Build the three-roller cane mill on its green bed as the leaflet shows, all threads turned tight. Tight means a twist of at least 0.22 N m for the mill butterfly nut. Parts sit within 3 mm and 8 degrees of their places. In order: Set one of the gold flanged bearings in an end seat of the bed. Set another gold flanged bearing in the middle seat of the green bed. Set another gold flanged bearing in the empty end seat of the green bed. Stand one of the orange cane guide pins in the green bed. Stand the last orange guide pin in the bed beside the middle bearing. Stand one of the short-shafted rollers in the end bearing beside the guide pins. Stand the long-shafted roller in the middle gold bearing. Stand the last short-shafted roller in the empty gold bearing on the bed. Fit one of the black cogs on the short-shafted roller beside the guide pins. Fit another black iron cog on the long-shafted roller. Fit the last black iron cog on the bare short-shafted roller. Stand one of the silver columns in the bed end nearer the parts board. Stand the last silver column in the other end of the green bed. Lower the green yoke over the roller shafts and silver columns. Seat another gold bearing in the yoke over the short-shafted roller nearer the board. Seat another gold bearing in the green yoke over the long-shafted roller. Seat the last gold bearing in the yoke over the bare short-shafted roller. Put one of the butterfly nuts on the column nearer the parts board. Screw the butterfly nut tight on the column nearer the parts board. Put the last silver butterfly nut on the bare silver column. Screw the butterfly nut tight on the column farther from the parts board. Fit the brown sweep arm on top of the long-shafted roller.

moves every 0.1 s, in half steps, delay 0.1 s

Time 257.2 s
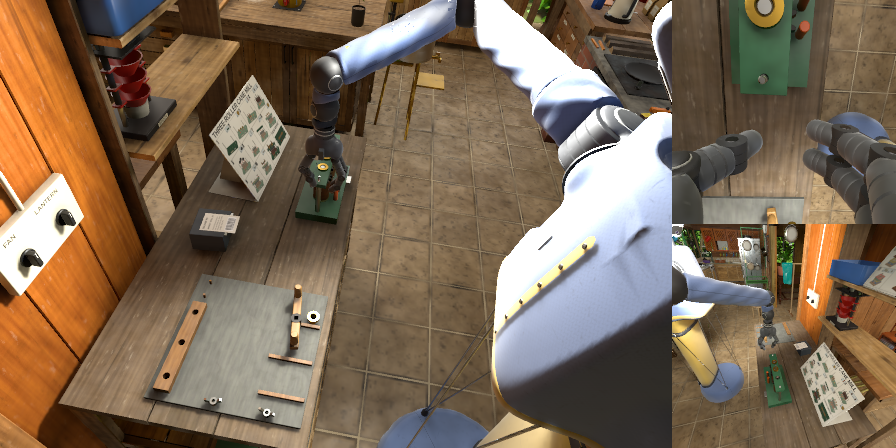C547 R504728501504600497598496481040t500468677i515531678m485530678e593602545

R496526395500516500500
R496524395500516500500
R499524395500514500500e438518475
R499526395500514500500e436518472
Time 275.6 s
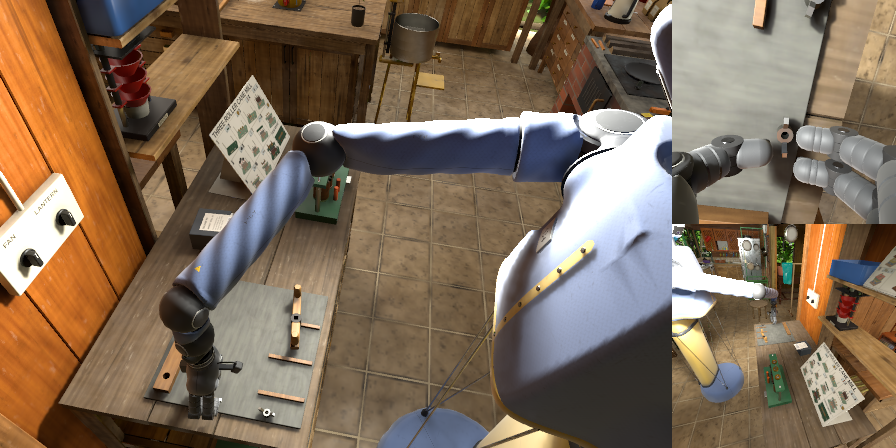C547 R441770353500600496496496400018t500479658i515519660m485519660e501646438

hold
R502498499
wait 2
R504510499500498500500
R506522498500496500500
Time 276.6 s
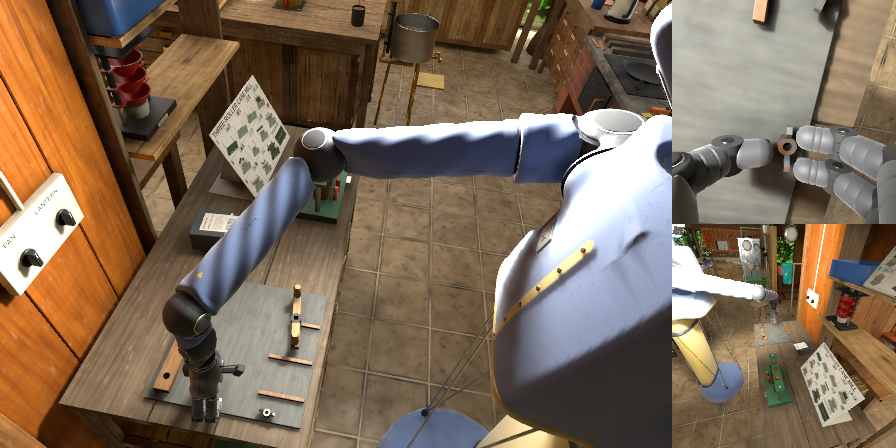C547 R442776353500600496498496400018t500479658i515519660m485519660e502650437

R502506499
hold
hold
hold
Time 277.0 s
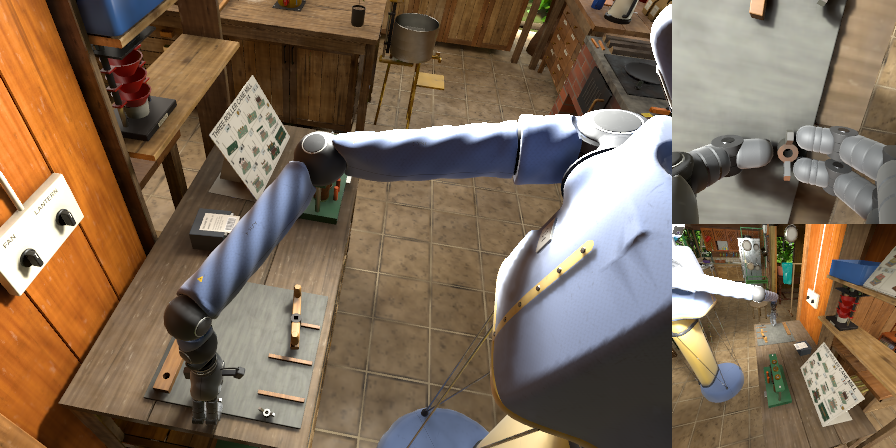C547 R442778353500600496498496400018t500479658i515519660m485519660e502651437

hold
R502500496
hold
R502500499
Rt500505500i500496500m500496500
hold
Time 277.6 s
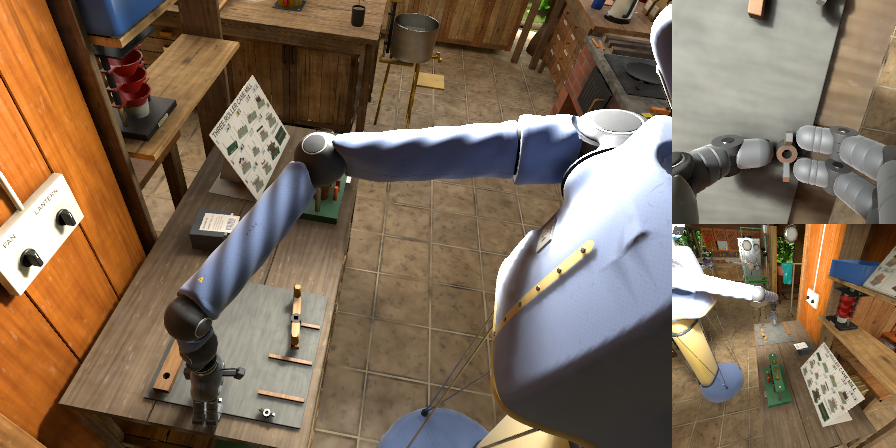C547 R442779353500600496498496400018t500479658i515519660m485519660e502651437

Ri500496500m500496500
Rt500503500i500496500m500496500
Rt500498500i500495500m500500501
R503500498t500499500i500500499m500500499
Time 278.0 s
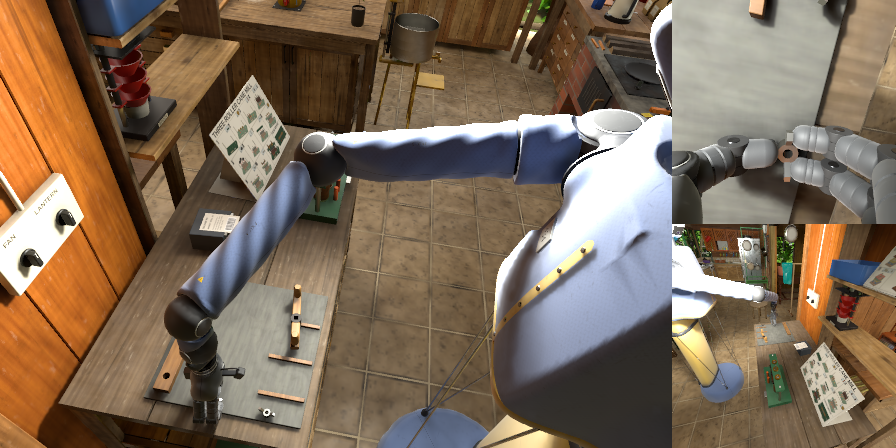C547 R442779353500600496498496400009t500484659i515515660m485516660e502651437

Rt500501499i500500499m500499499
R500502497t500504498i500500499m500497498
Rm500498499
Rt500502499i500498499m500498499
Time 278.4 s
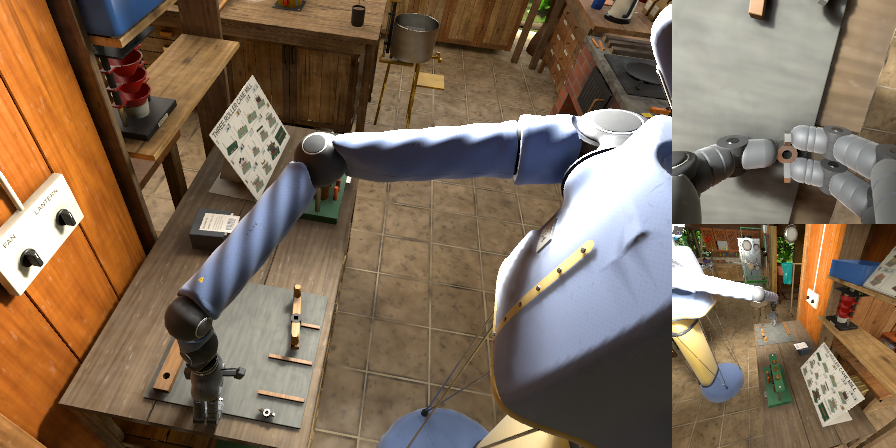C547 R442779353500600496498496400009t500484657i515514659m485515659e502652437

R502498499t500502499m500497499
hold
Ri500498499
Rt500502500i500498500m500498500
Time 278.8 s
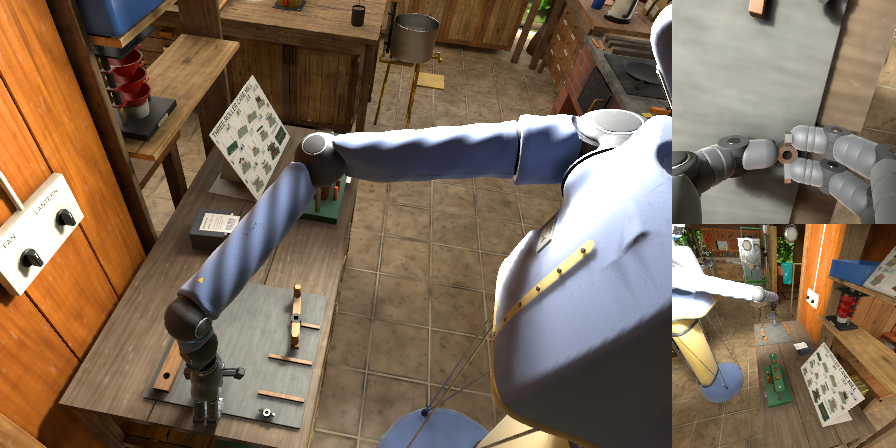C547 R442779353500600496498496400008t500484657i515514659m485515659e502652437

hold
R502490499
R502476499i500498499m500497499
R508462514
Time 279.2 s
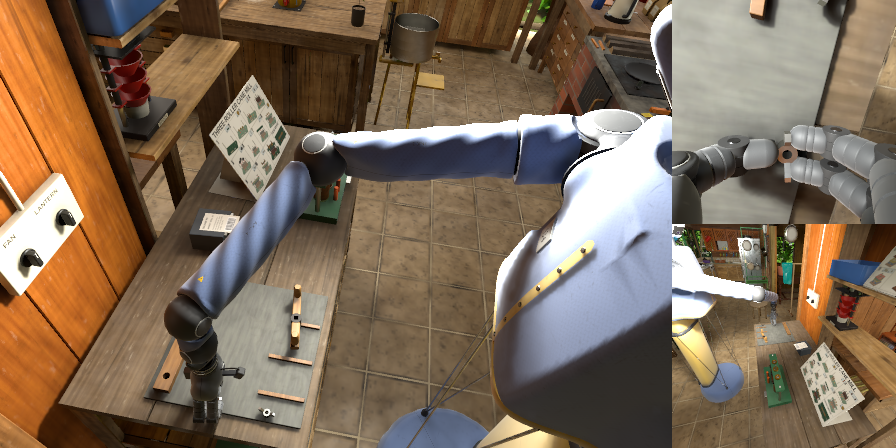C547 R442777353500600496498496400008t500484658i515514660m485515660e502650437

R520458545
R529458575500502500500
R536462592500504500500t500504498i500497499m500496498e522474597
R538466598e528476598
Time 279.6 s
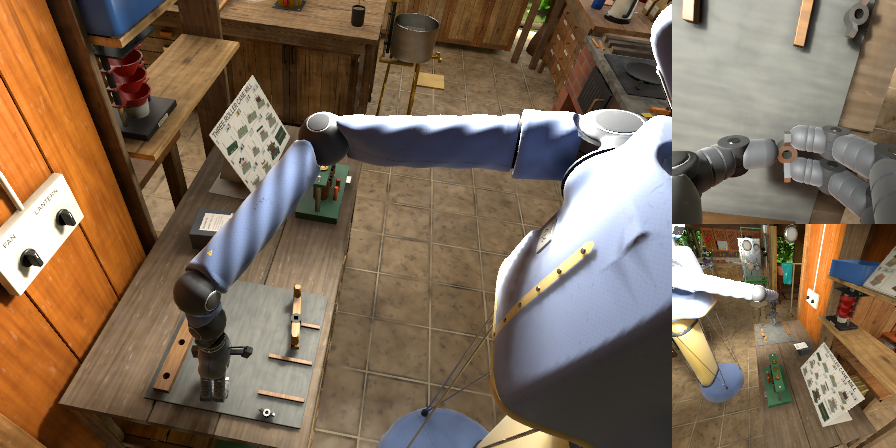C547 R446770365499600496497496400008t500484658i515513659m485515660e504646449

R538468598500502500500e533478599
R537470597500504500500t500504498m500495498e535476595
R538470598500504497500
R538468598500504497500
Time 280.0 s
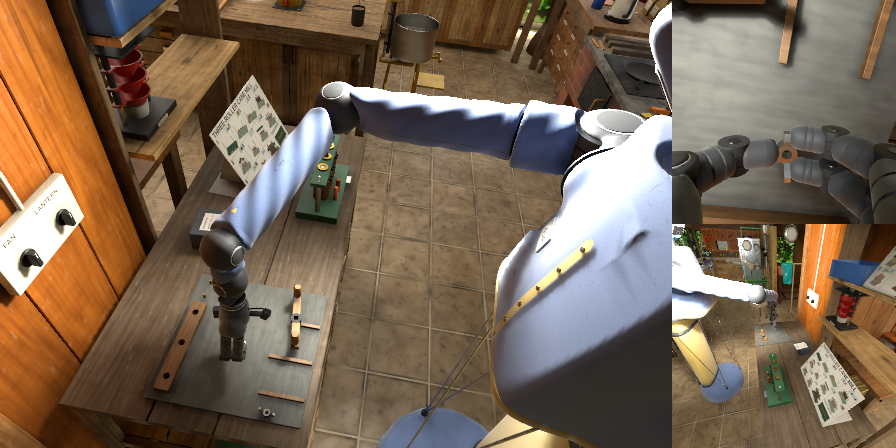C547 R454763387498600496494496400007t500484658i515513659m485515660e511640472

R538468598
R538470598502502499500
R537468597500502500500e555476581
R535468598500504500500e559474580
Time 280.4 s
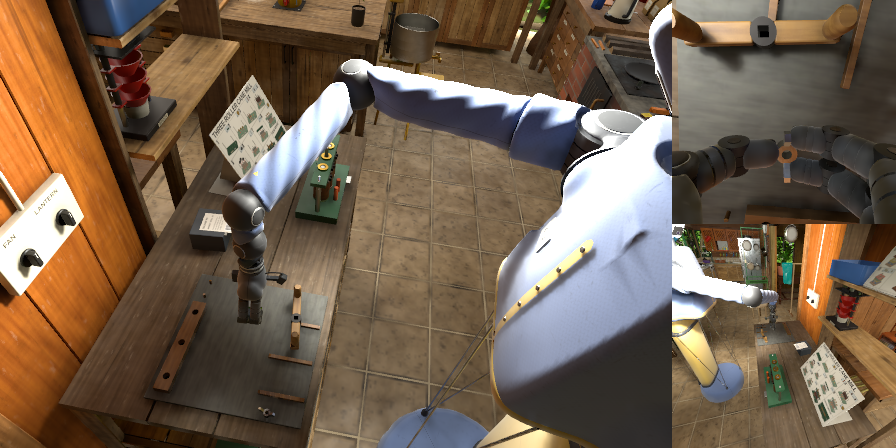C547 R463756412498600496492496400007t500484658i515513659m485514660e526634497

R535468598t500503499i500498499m500497499e562476577
R538470595500504497500e565480574
R537468597e568476572
R537468597502502499500e571476570
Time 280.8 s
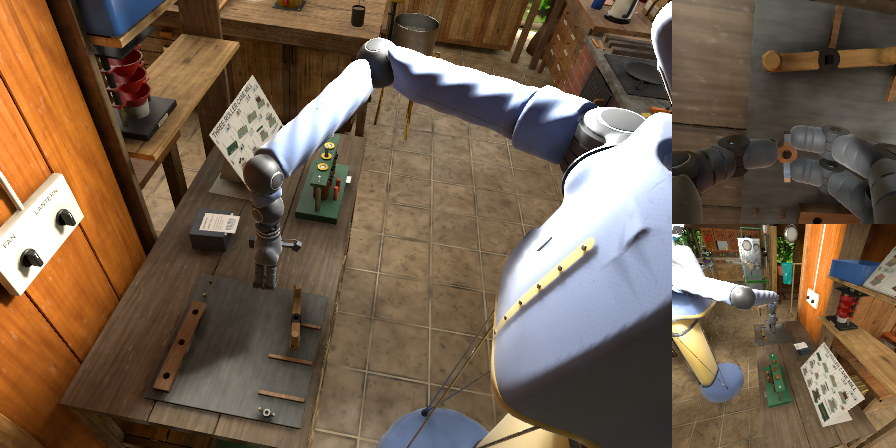C547 R471749434498600495489495401008t500484658i515513659m485515660e540628514

R538468598500504500500e573478566
R539470597e576480562
R537466597502502499500e574476556
R537468597502504499500e573480551
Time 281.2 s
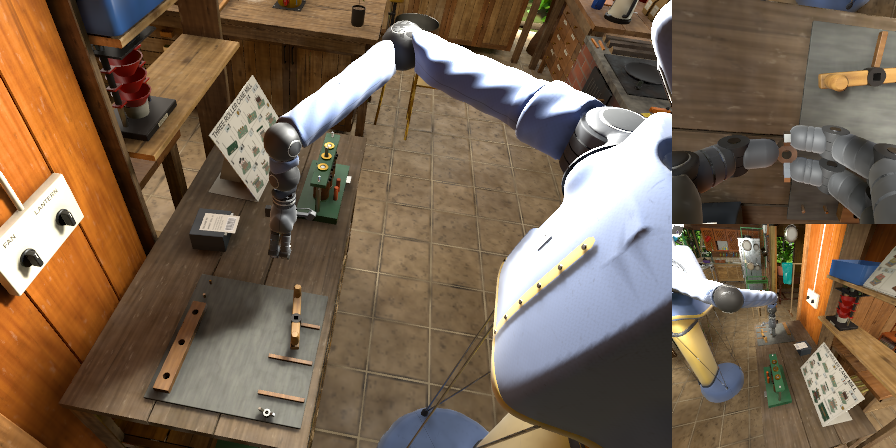C547 R479743456498600495487495401008t500484658i515513659m485515660e557623528

R537470597e576482549
R537468597500502500500e578480548
R538468598500504500500e583484544
R538468598e580484537
